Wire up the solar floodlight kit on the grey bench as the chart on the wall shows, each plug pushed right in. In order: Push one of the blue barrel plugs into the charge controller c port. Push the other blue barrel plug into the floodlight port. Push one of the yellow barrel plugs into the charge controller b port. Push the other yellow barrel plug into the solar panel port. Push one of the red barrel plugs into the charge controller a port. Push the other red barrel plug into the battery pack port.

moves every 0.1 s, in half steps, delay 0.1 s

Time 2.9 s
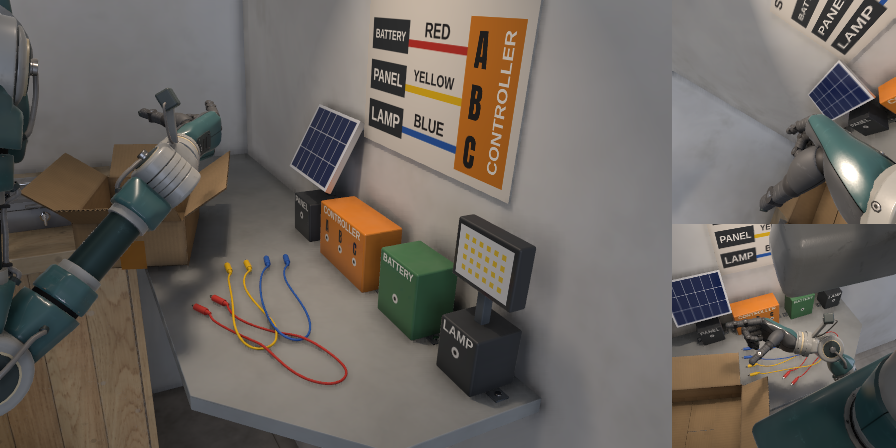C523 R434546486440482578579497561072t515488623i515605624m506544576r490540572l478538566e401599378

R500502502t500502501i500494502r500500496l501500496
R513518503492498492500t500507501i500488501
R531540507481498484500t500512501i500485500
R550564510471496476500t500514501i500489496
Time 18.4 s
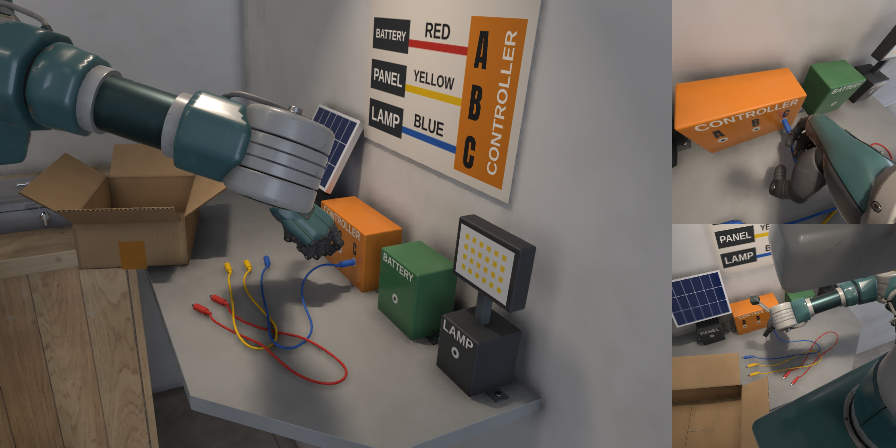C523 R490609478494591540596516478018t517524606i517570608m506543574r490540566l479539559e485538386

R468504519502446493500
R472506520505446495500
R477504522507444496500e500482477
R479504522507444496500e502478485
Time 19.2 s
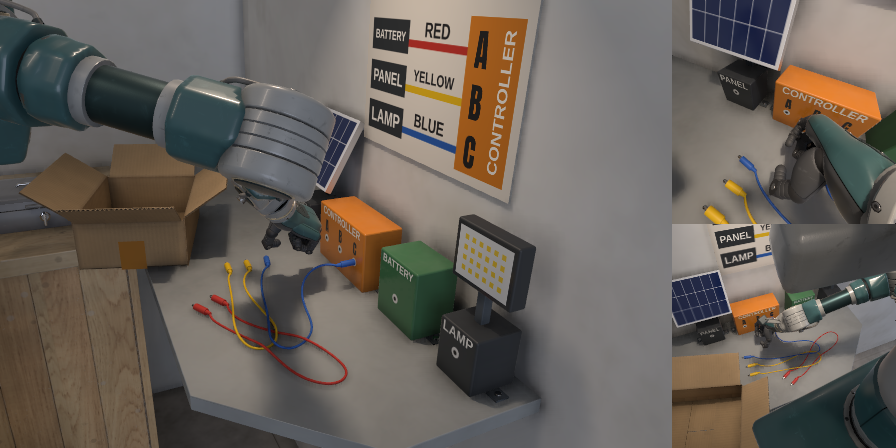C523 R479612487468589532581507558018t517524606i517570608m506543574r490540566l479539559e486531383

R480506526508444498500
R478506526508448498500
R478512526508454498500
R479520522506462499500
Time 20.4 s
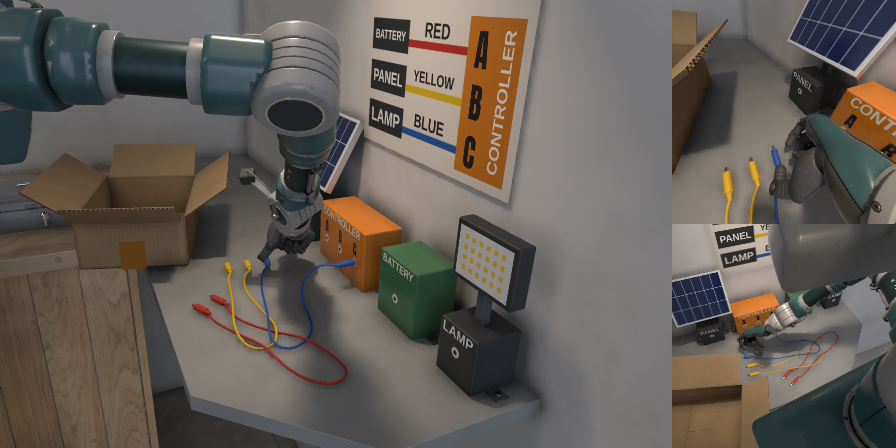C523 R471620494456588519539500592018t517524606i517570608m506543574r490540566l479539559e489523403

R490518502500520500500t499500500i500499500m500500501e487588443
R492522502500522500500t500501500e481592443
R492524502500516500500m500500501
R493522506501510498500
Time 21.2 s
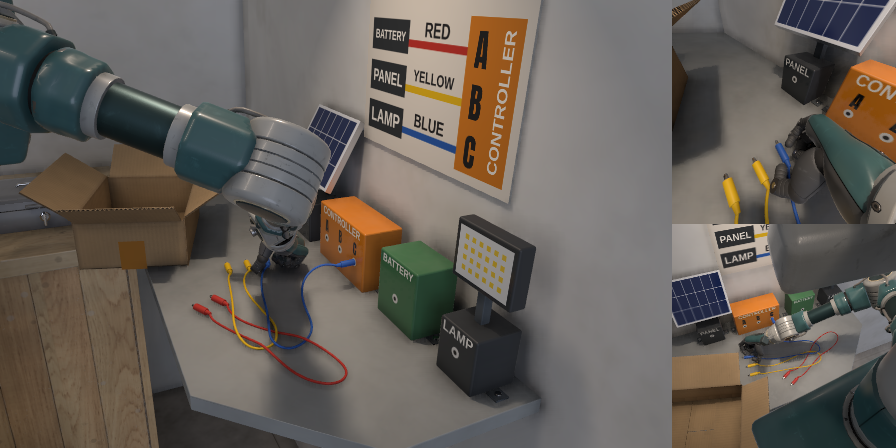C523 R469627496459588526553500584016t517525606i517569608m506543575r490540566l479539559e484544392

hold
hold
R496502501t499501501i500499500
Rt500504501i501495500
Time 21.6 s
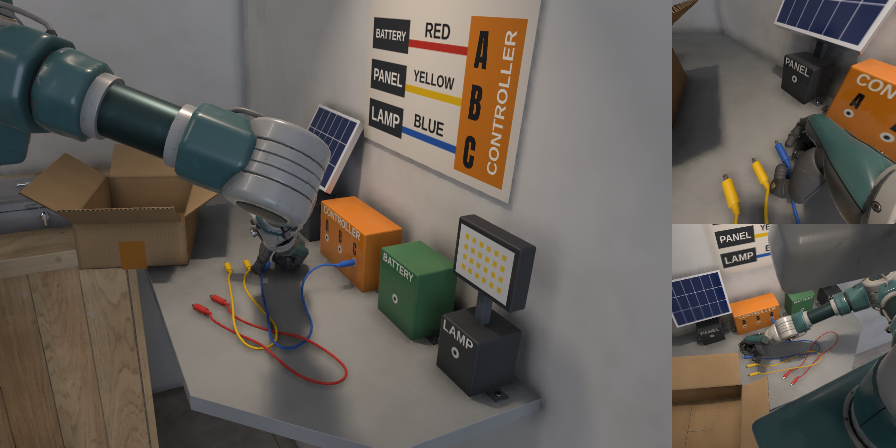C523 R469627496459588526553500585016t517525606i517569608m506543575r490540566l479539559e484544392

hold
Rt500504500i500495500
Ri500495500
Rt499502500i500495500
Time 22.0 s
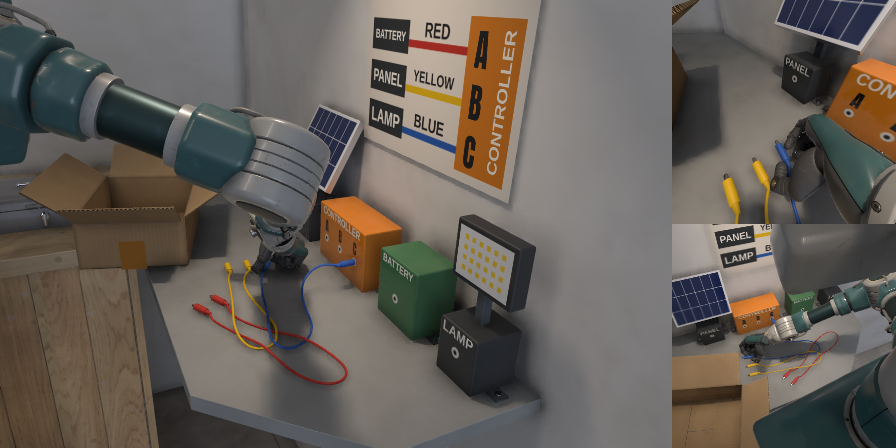C523 R469627496459588526553500585010t518529606i518563608m506543575r490540566l479539559e484544392

Rt500502500i501495500
R498502499t500503500i501495500
Rt500504500i501495500
R498498499t499500500i500499500
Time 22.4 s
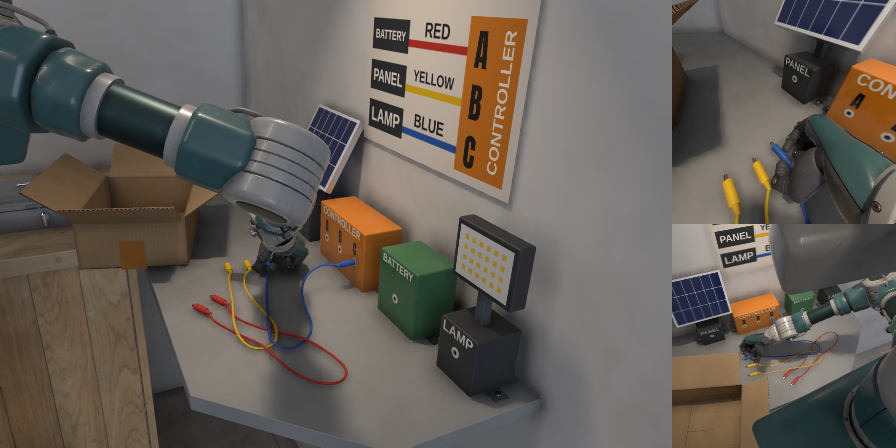C523 R469627496459588526553500585005t518531606i519558608m506543574r490540566l479539559e484544392

R499476494500504500500t500507497i501494496m500500498r500500499l500500499
R504452484498510500500t501514493i502487491m500500497r500500497l500500498
R519446454496528501500t501512494i502489493m500500497l501500497
R533458421495546503500t501510496i501490495m500500497r500500497
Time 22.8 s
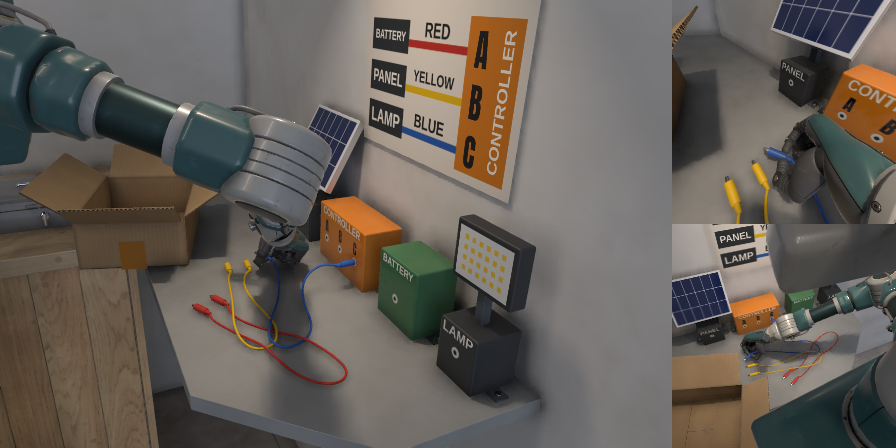C523 R470621493461588527558501581001t518534605i521556607m506543572r490540564l479539558e484542384

R541472405495556505500m500500497r500500497l501501497
R541482405495558505500t502511494i500488493m500500497e463502406
R540492407495560505500t502514492i501486491m500500497r500500497l500500498e465496422
R542496408493560506500t503516491i502485490m500500497l500500498
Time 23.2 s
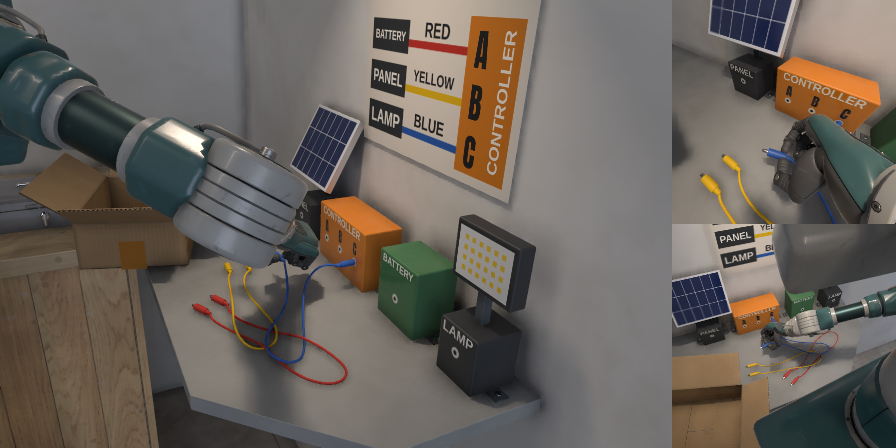C523 R480615473471588538586506550000t517535606i520556608m506543568r490540561l479540554e476543363

R544498408493558506500t503517490i503483488m500500497r500501497l500500498
R544496408495558505500t503519488i503481486m500500497l500501498
R547496409496558507500r500501498
R547496411498558507500t503521487i504480486m500501498l500501499
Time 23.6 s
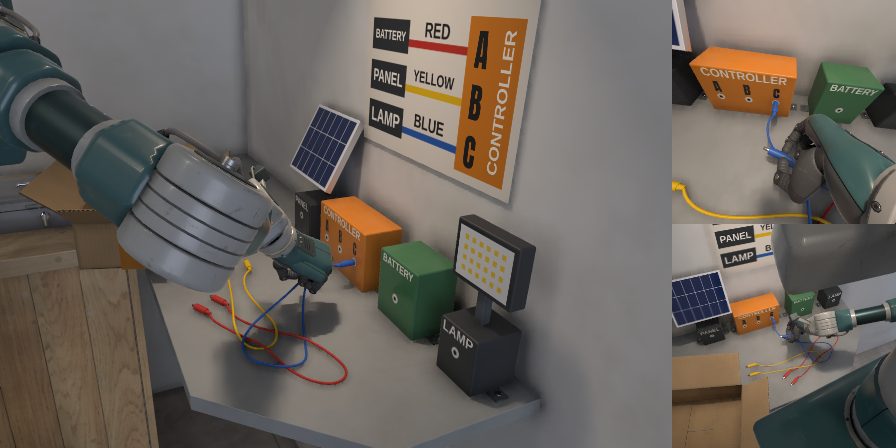C523 R491614454486588545599511508000t518535606i519555608m506544565r490541558l479540552e469540351

R550496413498558507500i504480486r499501499l500501499
R552496412498558507500t503519489i504482487
R554494414498558509500t503521487i504480485m500501499r500501499
R555494416500558508500t503519488i504482487r500501499l500501500
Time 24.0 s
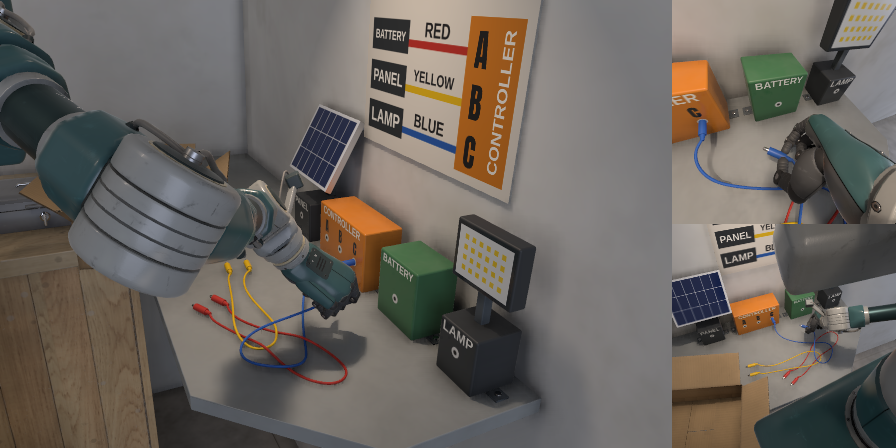C523 R503614434501589546592517465000t518535606i519555608m506545563r490542557l478541551e465536345

R557496415500558508500t503517489i504483488
R559496417500558508500t503513493i503487492m500500499r500501499l500501499e495482489
R562496420502558508500t502510495i502490494e501484498
R563496424501556506500t502511494i502489493
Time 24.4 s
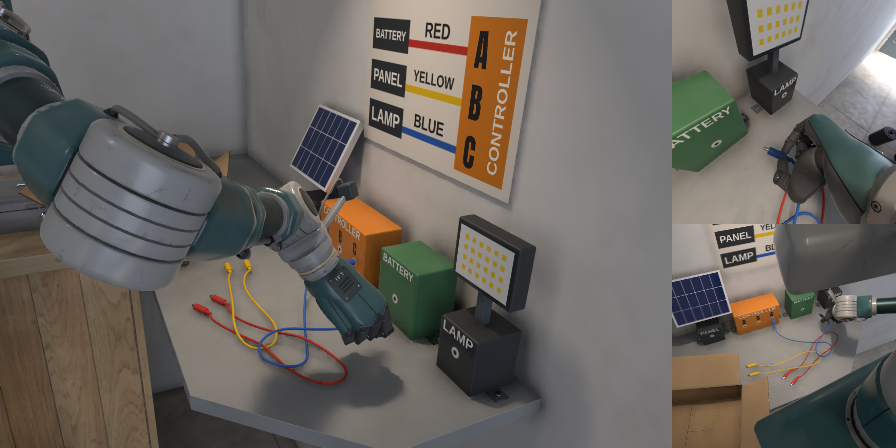C523 R517613416515589543568522430000t518535606i519555608m506545562r490543556l478542550e464533342

R559500433500550506500t501510495i502490494
R555506449500542506500m500500501l500499501
R547510473501526504500i500489493
R534512495500512502500t502510495i502490494
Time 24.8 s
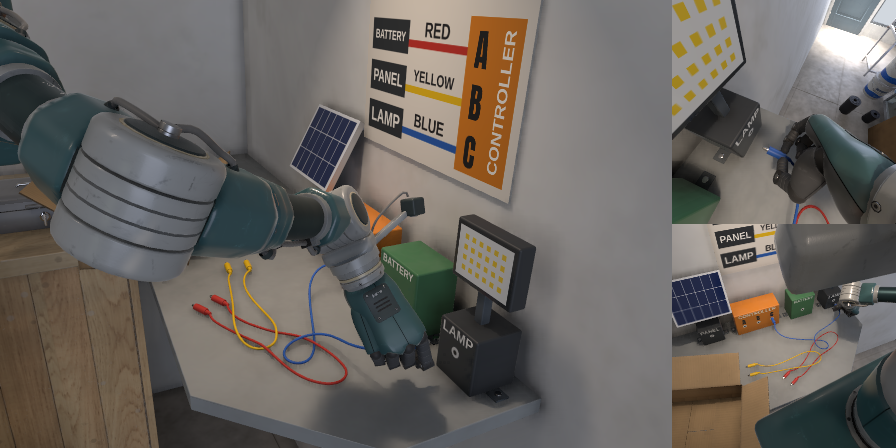C523 R530614402525590536538525411000t518535606i519555608m506545562r490543555l478542550e466534345

R517508504l501500500
hold
R498498500500500498500i500489493
R496498501
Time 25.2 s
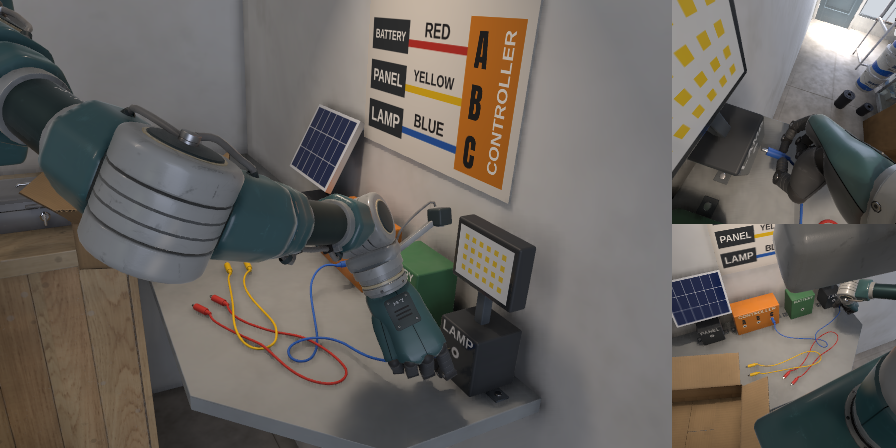C523 R534616403526590536536525410001t518534607i522555609m506545563r490543555l478542550e467535346

hold
Ri502490494
hold
R498498500492500500500
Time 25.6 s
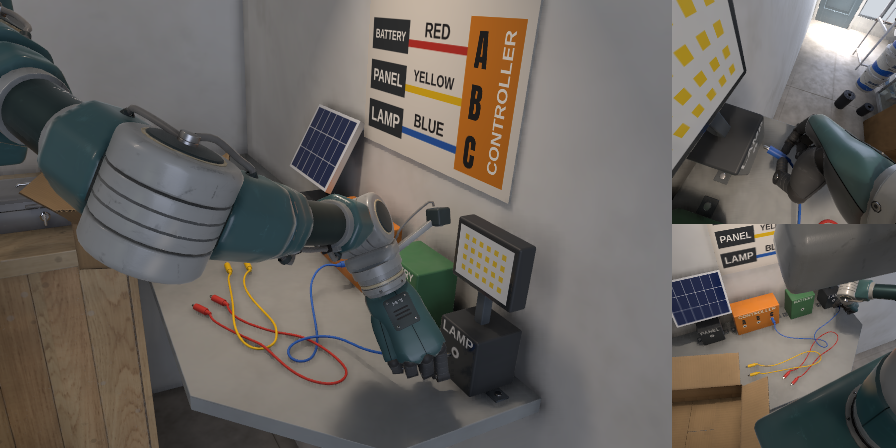C523 R534616403526590535536525410001t518534606i519555608m506545563r490543555l478542550e467535347

R497496503482498501500
R497498505473496499500
R499500502469496500500
R497500503467494500500t502511494i502490493
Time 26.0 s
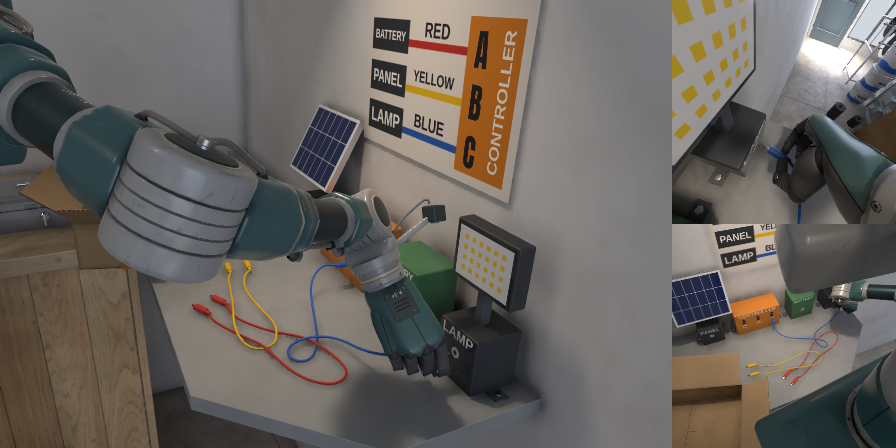C523 R534616402525595520538509408001t518534606i519555608m506545563r490543555l478542550e471538352

R497498503469494500500t502510495i502490494
R499498502475496500500
R501498504482498501500
R501498504489500499500
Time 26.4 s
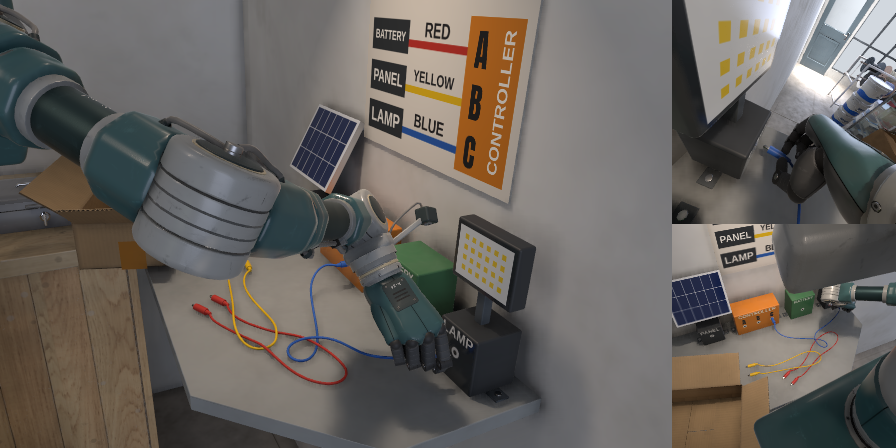C523 R535616402524597502541492409001t519534606i519555608m506545563r490543555l478542550e474540358

R499498502496500499500
hold
hold
R498500499501494498500
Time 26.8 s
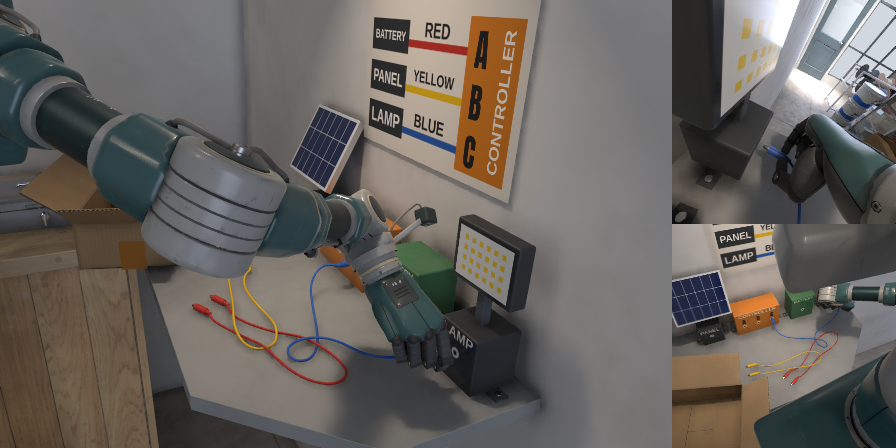C523 R535616402525597501541490410001t519534606i519555608m506545563r490543555l478542550e474541359

R495500497501488496500
R495498497501488496500
R498498500501490498500
R500498502501494498500
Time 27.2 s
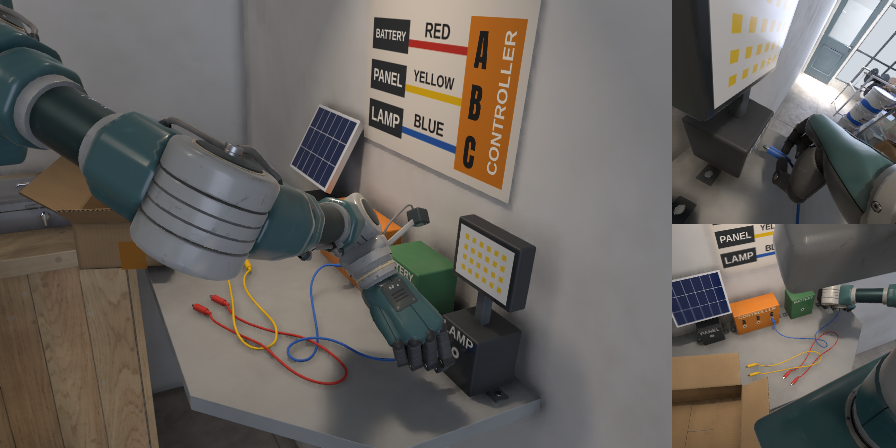C523 R535616402527596503548490413001t519534606i519555608m506545563r490543555l478542550e473540356

hold
hold
hold
R499498502
R501496504
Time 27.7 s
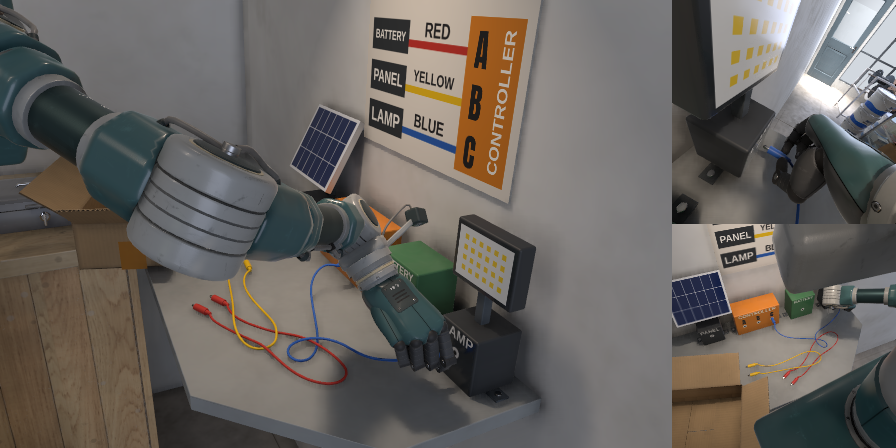C523 R535616402527596504549490413001t519534606i519555608m506545563r490543555l478542550e473540356

R503496505
R505498505
R505498505
R503498503
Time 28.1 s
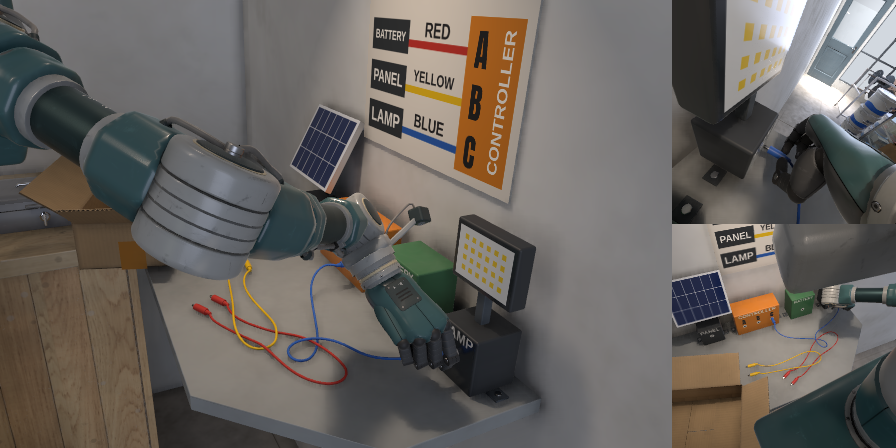C523 R537616403527596504549490413001t519534606i519555609m506545563r490543555l478542550e473540357

R501496504
R501496504
R501498504t501511494i502489493
Rt501514493i503487491
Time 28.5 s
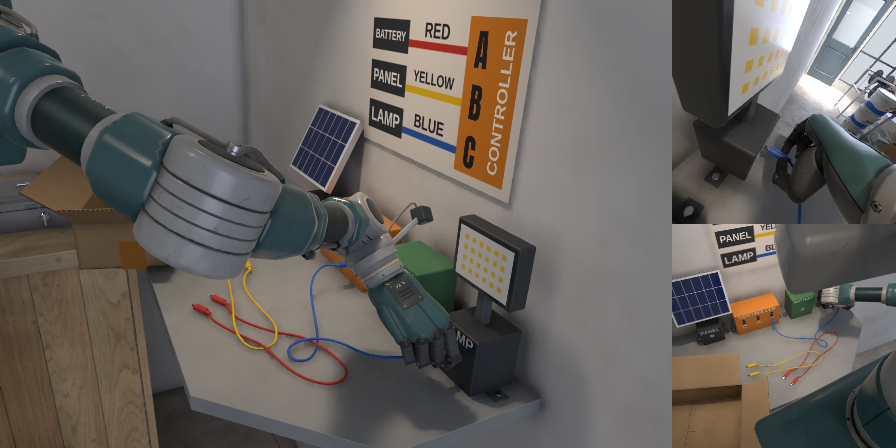C523 R537616403527596504549490413001t519534606i520555609m506545563r490543555l478542550e474540357

Rt501516492i502485489
Rt502517490i502482486
Rt503519488i504481485
Rt504521487i505480484
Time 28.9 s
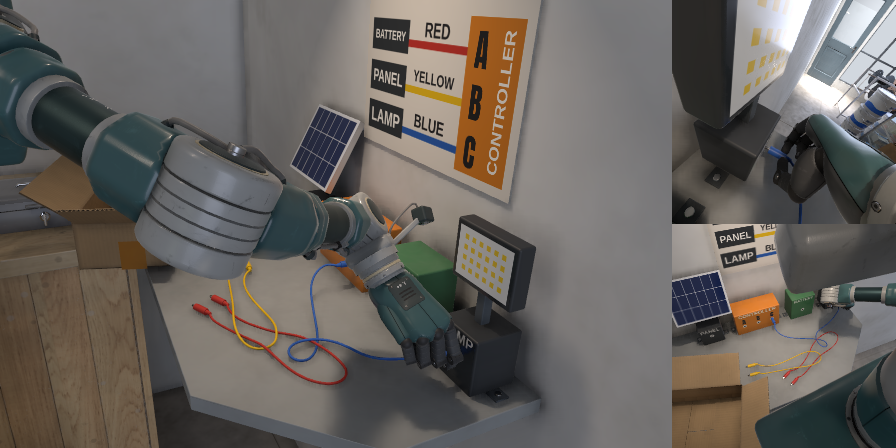C523 R537616403527596504549490413000t518535606i519555609m506545563r490543555l478542550e474540357

R499498504
hold
R500498506
R500498508
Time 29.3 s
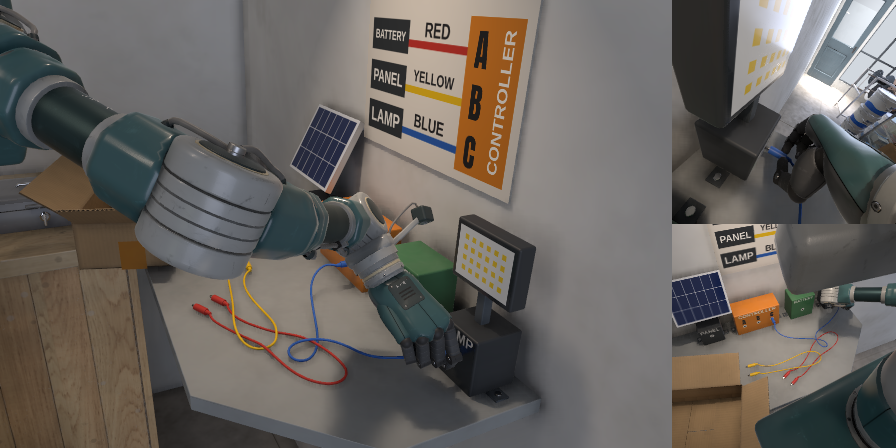C523 R537616404527596504549490413000t518535606i519555609m506545563r490543555l478542550e474540358

R502496508
R502496508
R504498509
R506498509
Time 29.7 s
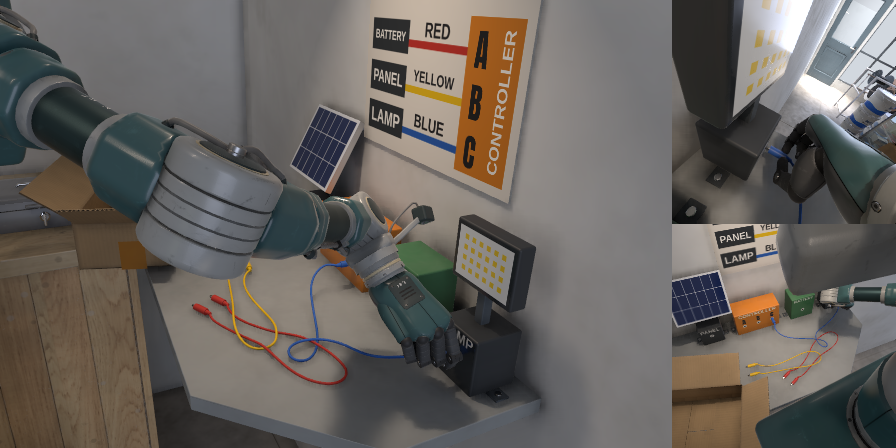C523 R538616404527596504549490413000t518535606i518555609m506545563r490543555l478542550e474540358

R507496511
R507496511
R509496512
R512496513
